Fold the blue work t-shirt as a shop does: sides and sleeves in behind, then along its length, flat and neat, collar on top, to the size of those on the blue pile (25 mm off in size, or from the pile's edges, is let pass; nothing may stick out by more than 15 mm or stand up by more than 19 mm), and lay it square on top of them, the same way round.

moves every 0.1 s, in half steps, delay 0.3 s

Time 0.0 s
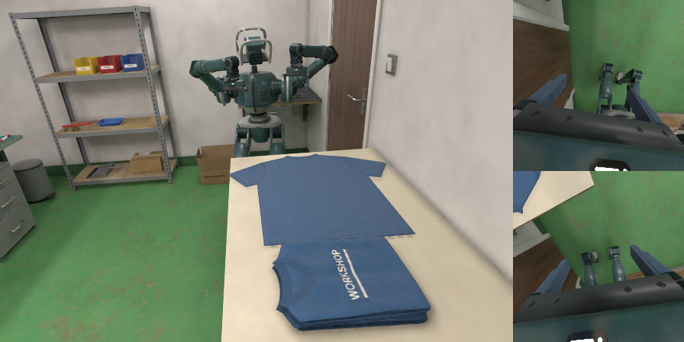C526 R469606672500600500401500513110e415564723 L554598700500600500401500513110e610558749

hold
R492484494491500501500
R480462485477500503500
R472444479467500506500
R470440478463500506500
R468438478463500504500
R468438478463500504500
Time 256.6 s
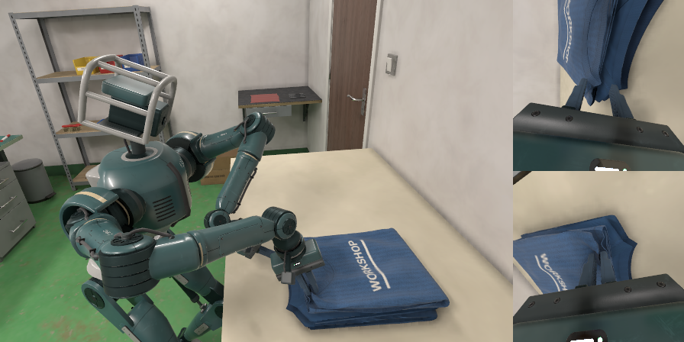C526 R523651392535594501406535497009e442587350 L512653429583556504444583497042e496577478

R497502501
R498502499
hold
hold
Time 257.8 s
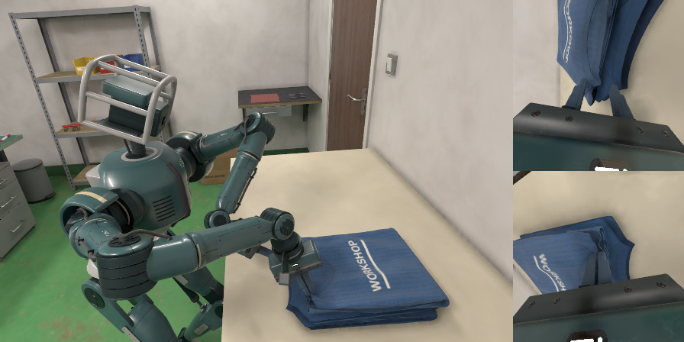C526 R522651391535594501406535497002e441587350 L512653429583556504444583497042e496577478

R497488501501498483500
R497488501501498483500
R496492500500500485500
R496494500501500487500
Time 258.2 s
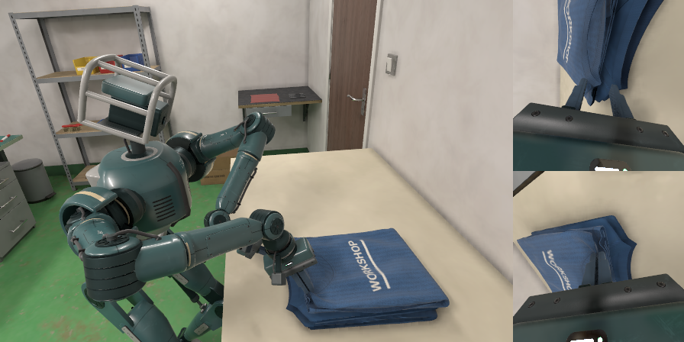C526 R522649391546589502412546496002e436586347 L512653429583556504444583497042e496576478

R496494500501500487500
R496494500501500487500
R494496499501500487500
R495496502501500487500
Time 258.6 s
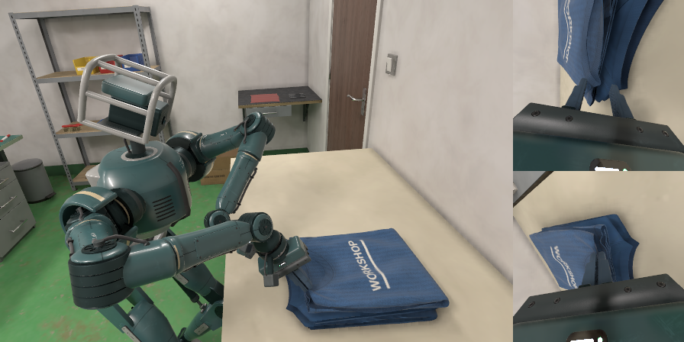C526 R521647391554584502416554496002e433586345 L512653429583556504444583497042e496576478

R495496502499500487500
R496496500499500487500
R494496499501500487500
R494496499501500487500
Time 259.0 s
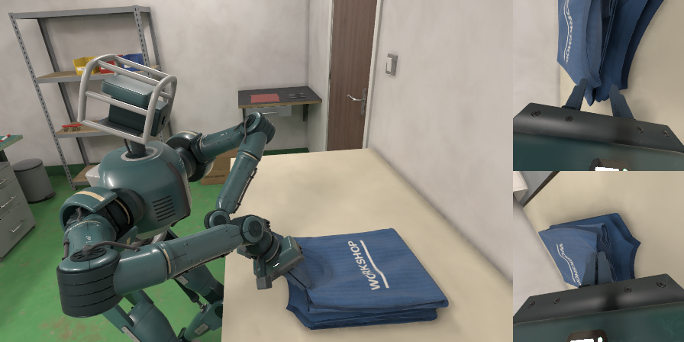C526 R520646392562579503421562497002e430587342 L512653429583556504444583497042e496576478

R493496501501500487500
R495496502501500487500
R497498501
hold
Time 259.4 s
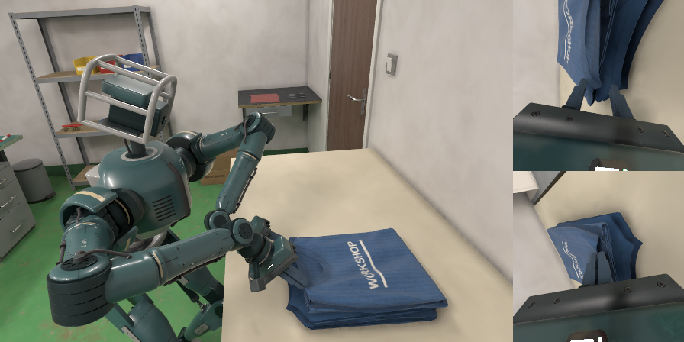C526 R518645392569573503428569497002e427589340 L512653429583556504444583497042e496576478

hold
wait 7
L502500501501500507500
L503500503500500515500
L505498504498500519500
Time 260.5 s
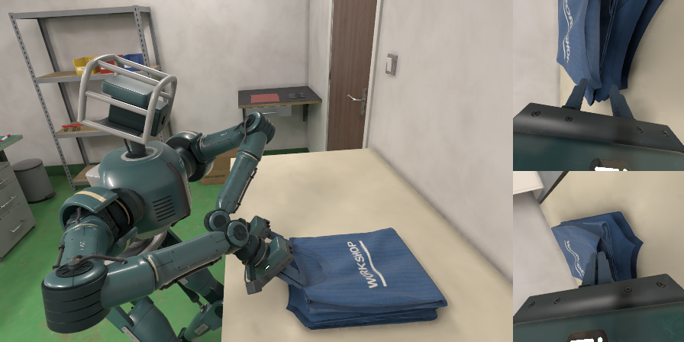C526 R518645392572569503431572497002e425590339 L512653429583556504444583497042e496576478

L503498503498500519503
L504498502500500520503
L504498502500500520500
L504500502499500522500
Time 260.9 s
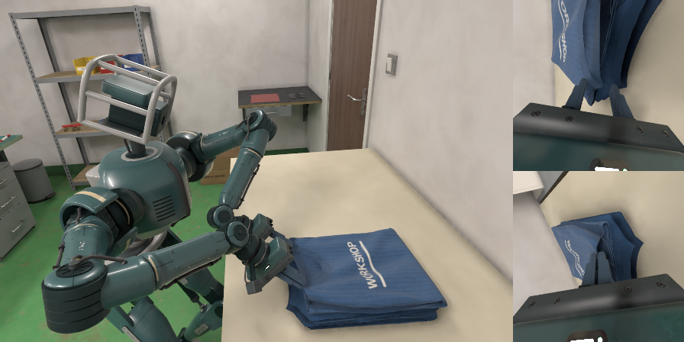C526 R518645392572569503431572497002e425590339 L513653429578563503437578497042e498576482

L504502502499500523500
L504504500500500526500
L504504500499500528500
L506504501499500528500
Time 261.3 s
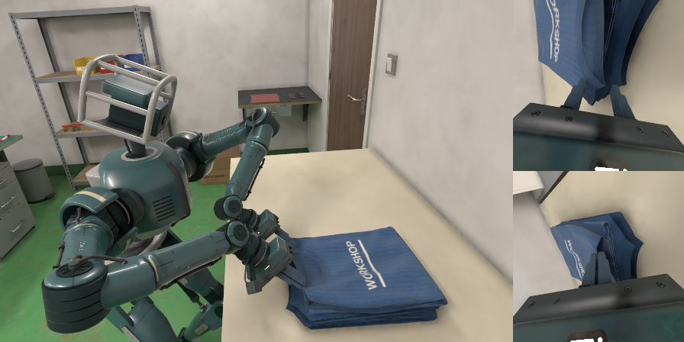C526 R518645392572569503431572497002e425590339 L513652429568574503426568497045e501576489

L506504501500500526500
L504504500500500526500
L503502499499500523500
L502500501500500515500
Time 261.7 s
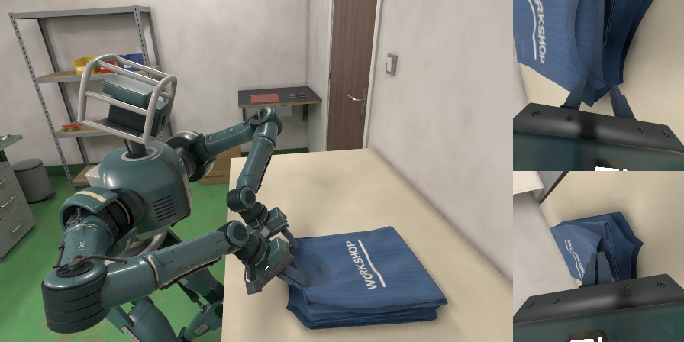C526 R518645392572569503431572497002e425590339 L515653430552585502415552496045e504578495

L502500501499500506500
hold
hold
hold
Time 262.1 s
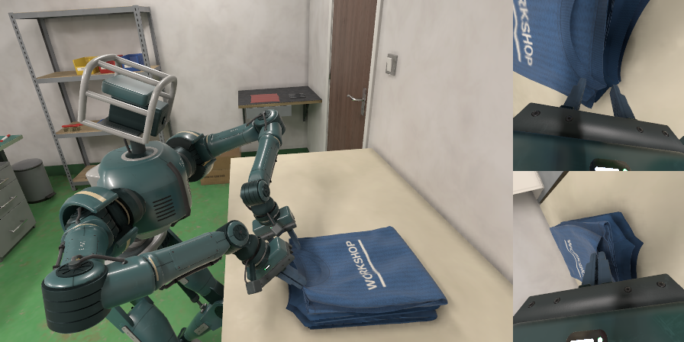C526 R518645392572569503431572497002e425590339 L515653430538592502408538496045e506581499

L502500501501500494500
L504498502500500489500
L504498502501500487500
L506498502500500489500
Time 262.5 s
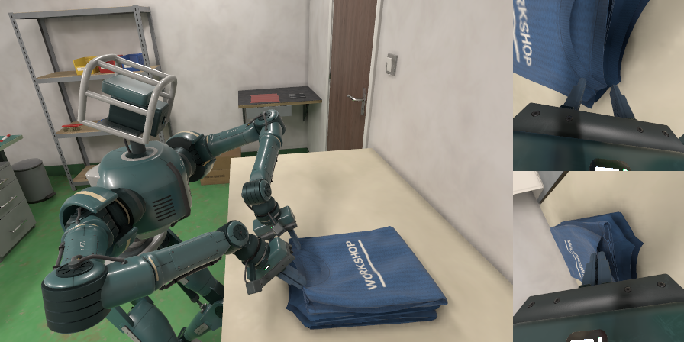C526 R518645392572569503431572497002e425590339 L516653430538593501408538496045e506581499

L506500502501500492500
L506500501
L506500501501500498500
L506498501499500497500
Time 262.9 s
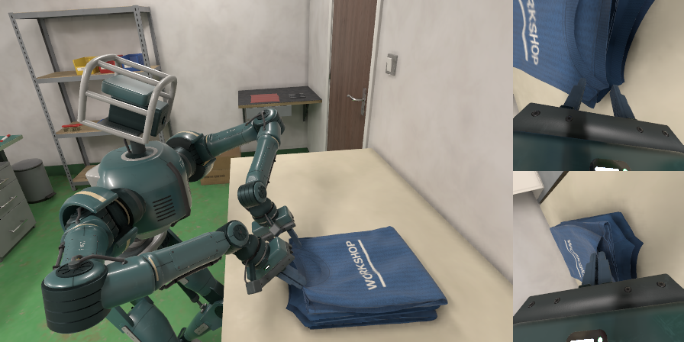C526 R518645392572569503431572497002e425590339 L517653430546589502411546496045e506579498

L506496501
L504494500
L504494500
L504494500
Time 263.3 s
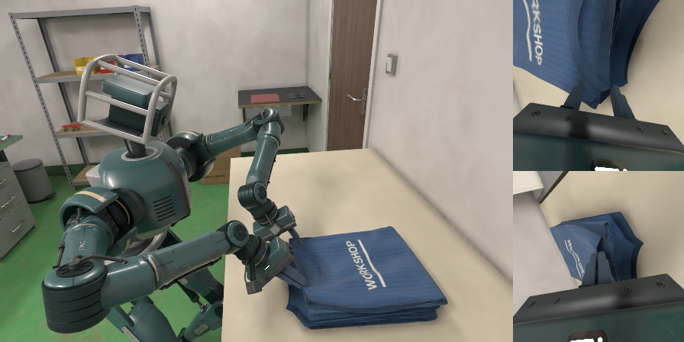C526 R518645392572569503431572497002e425590339 L518653430547588502412547496045e506579498

L504492500
L506492501
L506492501
L506492501
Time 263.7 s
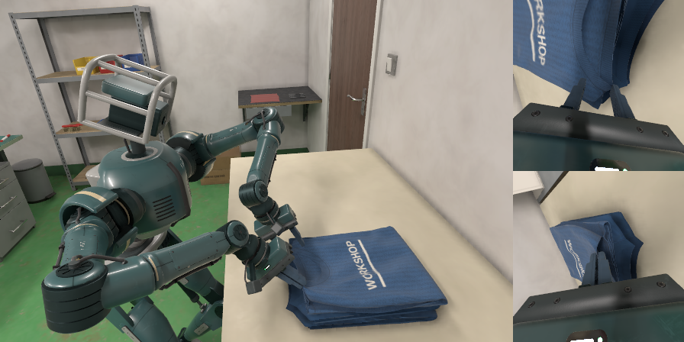C526 R518645392572569503431572497002e425590339 L519652430547588502412547496045e505579499

L506492501
L508494501501500503500
L509496499
L509498499501500503500
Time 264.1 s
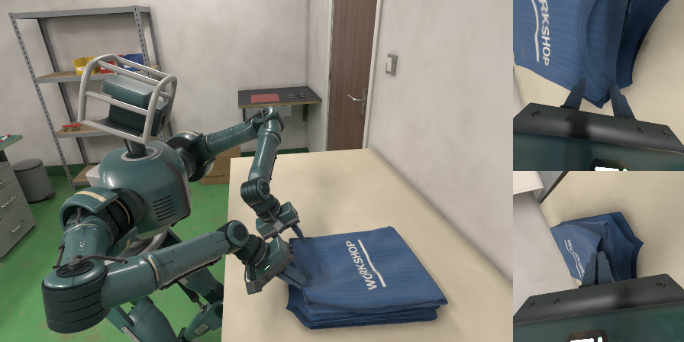C526 R518645392572569503431572497002e425590339 L520650430547588502412547496045e505578499

L504502500500500504500
L502506501499500506500
L500508500499500508500
L498506499499500506500
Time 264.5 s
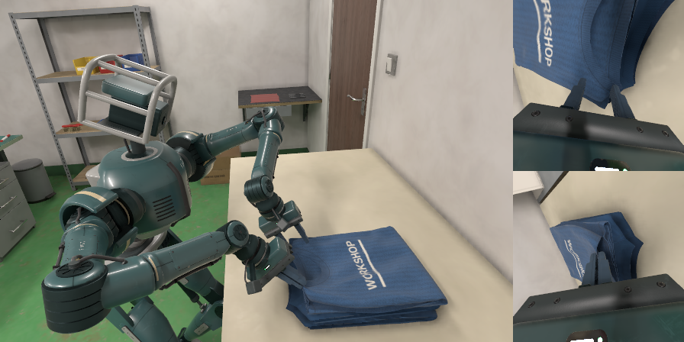C526 R518645392572569503431572497002e425590339 L522649430545589502411545496045e506579500

L498504499500500504500
hold
L500500500
hold
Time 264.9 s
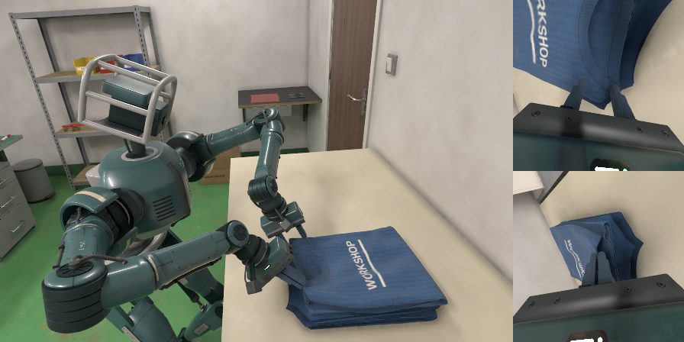C526 R518645392572569503431572497002e425590339 L522651430541591502409541496045e506580501

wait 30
L499498502501500498503
L492494503501500494500
L484490506500500489500
L482494507498500488500
L482500507499500491500
